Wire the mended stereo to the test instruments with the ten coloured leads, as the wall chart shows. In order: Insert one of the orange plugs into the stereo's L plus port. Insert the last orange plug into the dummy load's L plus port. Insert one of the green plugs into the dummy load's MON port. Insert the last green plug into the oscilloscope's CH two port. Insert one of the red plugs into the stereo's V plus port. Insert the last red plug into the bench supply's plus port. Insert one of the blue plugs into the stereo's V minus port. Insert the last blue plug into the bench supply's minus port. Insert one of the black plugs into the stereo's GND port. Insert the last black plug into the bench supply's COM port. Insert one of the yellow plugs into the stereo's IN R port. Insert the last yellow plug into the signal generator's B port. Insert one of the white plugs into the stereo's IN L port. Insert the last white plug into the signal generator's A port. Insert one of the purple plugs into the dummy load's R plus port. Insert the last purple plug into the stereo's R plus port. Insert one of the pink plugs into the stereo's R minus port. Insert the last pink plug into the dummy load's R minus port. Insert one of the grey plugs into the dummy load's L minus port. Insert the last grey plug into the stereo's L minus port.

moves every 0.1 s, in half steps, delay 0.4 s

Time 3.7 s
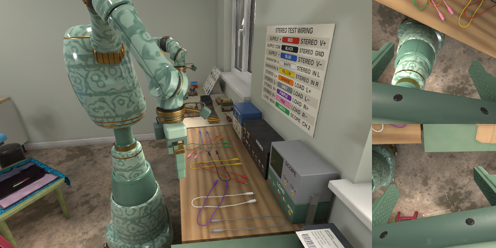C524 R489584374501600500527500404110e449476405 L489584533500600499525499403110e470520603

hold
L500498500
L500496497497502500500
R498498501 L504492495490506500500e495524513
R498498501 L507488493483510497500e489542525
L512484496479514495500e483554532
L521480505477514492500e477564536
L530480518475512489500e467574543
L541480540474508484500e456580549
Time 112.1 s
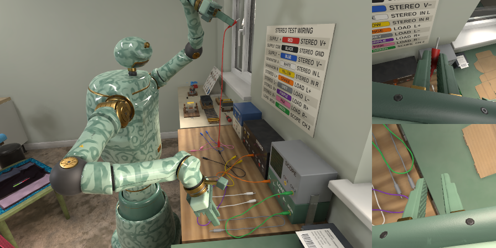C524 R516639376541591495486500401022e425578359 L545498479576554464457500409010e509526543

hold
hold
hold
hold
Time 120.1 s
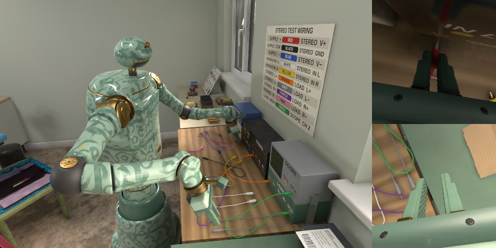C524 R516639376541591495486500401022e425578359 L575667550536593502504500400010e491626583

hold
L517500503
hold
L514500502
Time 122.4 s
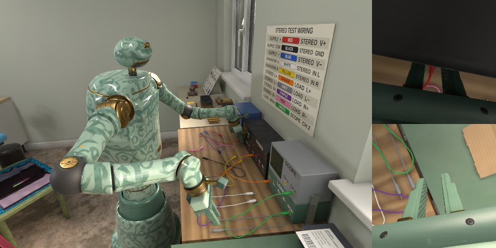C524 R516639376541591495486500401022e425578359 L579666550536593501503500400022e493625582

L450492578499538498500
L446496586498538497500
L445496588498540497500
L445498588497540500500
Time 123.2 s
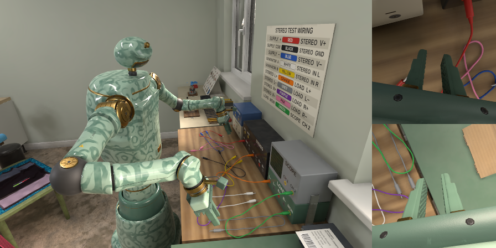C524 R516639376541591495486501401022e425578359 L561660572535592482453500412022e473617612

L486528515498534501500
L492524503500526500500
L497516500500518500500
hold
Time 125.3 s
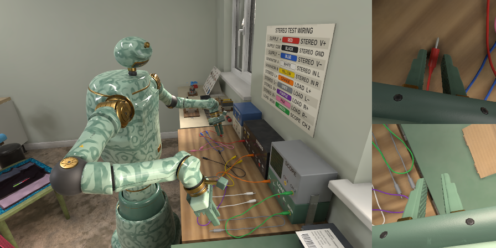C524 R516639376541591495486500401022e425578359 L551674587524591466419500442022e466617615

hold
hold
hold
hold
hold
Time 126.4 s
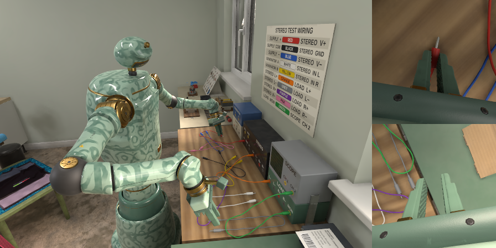C524 R517639376541591495486500401022e425578359 L551671587526591468421501439010e465615617

L526496540500460500500
L527500542500462500500
L526500543502462499500
L526500543502462499500
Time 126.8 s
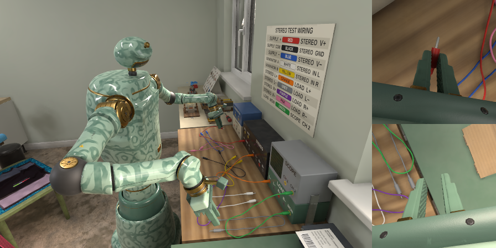C524 R516639376541591495486500401022e425578359 L553661591531591474436500423010e464611620

L525504539502460499500
L526508533502460499500
L527518525502462499500
L527524513500464500500
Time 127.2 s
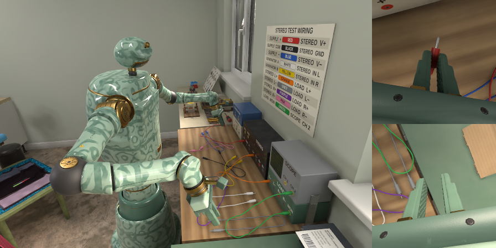C524 R516639376541591495486500401022e425578359 L559661600537591484461500408010e466610619

L522522506502472499500
L514516502502482499500
L506508501500490500500
hold
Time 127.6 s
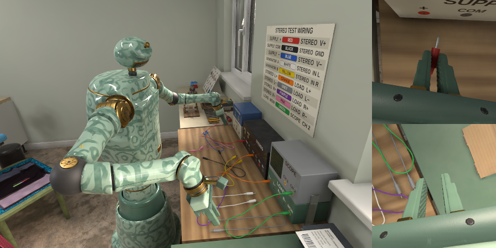C524 R516639376541591495486500401022e425578359 L565663607540591495489500401010e470612616

hold
hold
L507500510
L515500521
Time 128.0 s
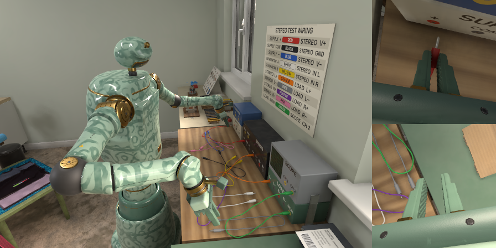C524 R516639376541591495486500401022e425578359 L568667608540591502505500400010e473615613

L519500516
L519500506
L523498501
L526498501
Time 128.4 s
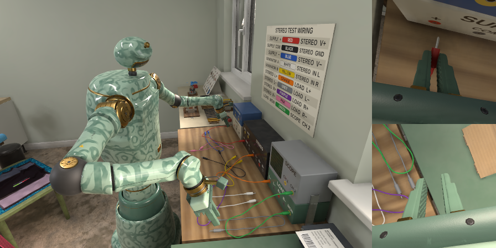C524 R516639376541591495486500401022e425578359 L569667609540592502505500400010e474615613

L528500502
L531500502
L526498501
hold
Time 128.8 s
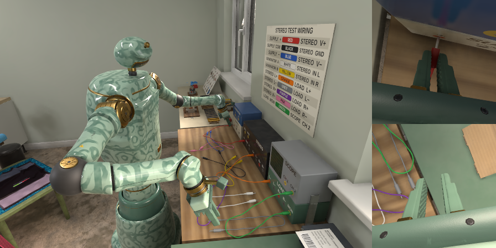C524 R516639376541591495486500401022e425578359 L573667611540592502505500400010e478615610

hold
L504498502
L497498502
L496498501
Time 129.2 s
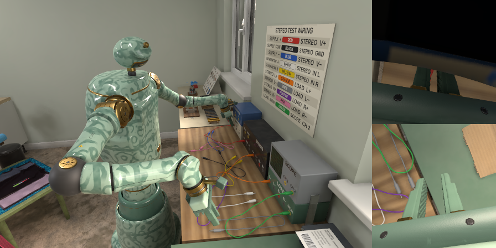C524 R516639376541591495486501401022e425578359 L577667611538592502504500400010e483614607

hold
hold
hold
L497498500
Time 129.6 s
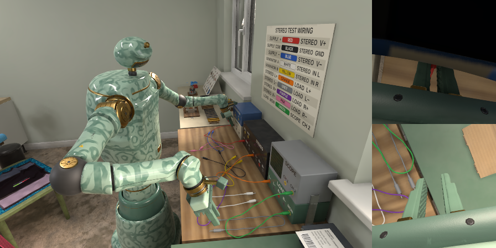C524 R516639376541591495486500401022e425578359 L577667611540592502504500400010e482615608

Re495526503
R500500503e491554509
R498500501e492576516
Re495588523
Re498592531
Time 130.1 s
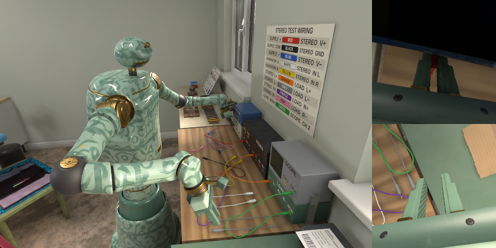C524 R517639376541591494486500401022e425578359 L577667611540591502505500400010e482615608

Re505592538
Re511590543
Re518586549
R500500503e524582554
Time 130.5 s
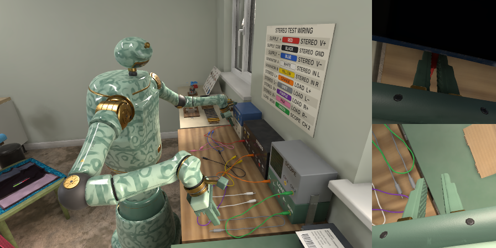C524 R517639376541591495486501401022e424593362 L577667611541591502505500400010e481615608

R500500503500498500500e530576559
Re525554549
hold
hold
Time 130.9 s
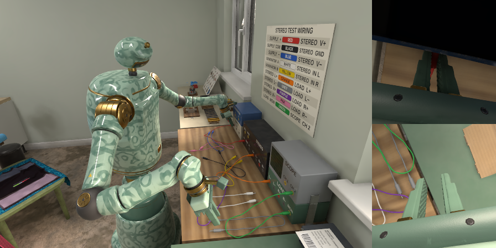C524 R516639376541591495486501401022e426612371 L577667611541591502505500400010e481615608

hold
L498498501500500500500
hold
hold
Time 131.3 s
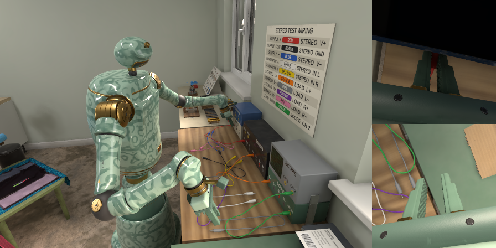C524 R517640376541591495486501401022e430623381 L577667611541591502505500400010e481615608

hold
R491502509500492500500 L498498501500500500513
R484508519500484500500
R477512529500474500500
R470516537500466500500e470516517 L497496500
R466518542500462500500e468518520 L488484497
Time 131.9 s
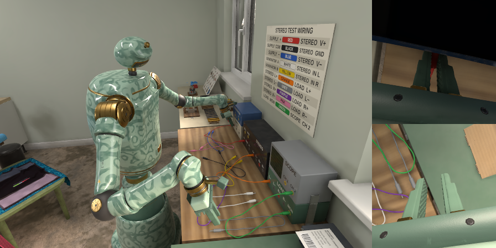C524 R516640377541591495487501401022e430623381 L577667611541591502504500400010e481615608

R467518543500462500500 L476468497
R465518544500460500500 L463452497500504500500
R466518542500460500500 L454444494500508500500
R464518543500462500500e473510517 L440434491500512500500
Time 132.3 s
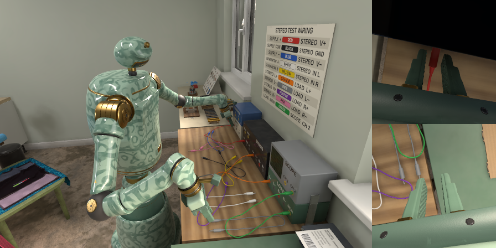C524 R511643383541591504508500400022e425625383 L576666611541591502505500400023e481615608

R463520541501462502500e474512519 L429430490500514500500
R463518541500462500500 L425430488500516500500
R463518541500462500500 L431432486498518501500
R464520543501460502500 L446448487498516501500
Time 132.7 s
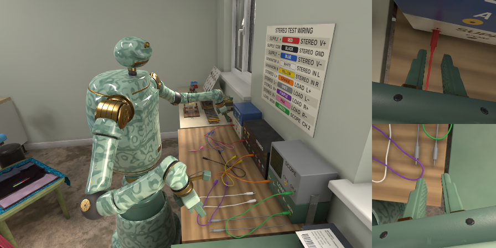C524 R503647394538591516540500408022e417628387 L566654610541591500500500400023e471609619

R465520540501460502500e480504514 L463464490498510501500
R465518540500462500500 L481482494
R465518540502462499500
R467516536501462502500 L498500501
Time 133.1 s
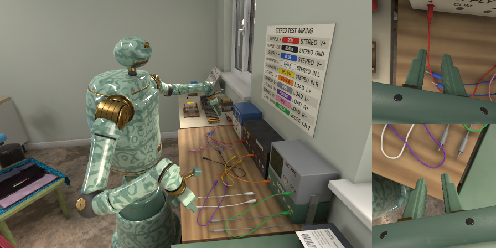C524 R496651402532591525562500421022e412629390 L552642608541591496489501401023e461598627

R471514531501462502500e494500499
R480508520500462500500e504498495
R488504511500464500500
R495500503500472500500
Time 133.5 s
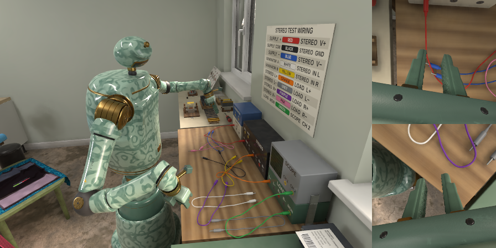C524 R488655410524591534582500443022e408630393 L548639607541591494486500401023e457594630

R497500500500480500500
hold
hold
hold
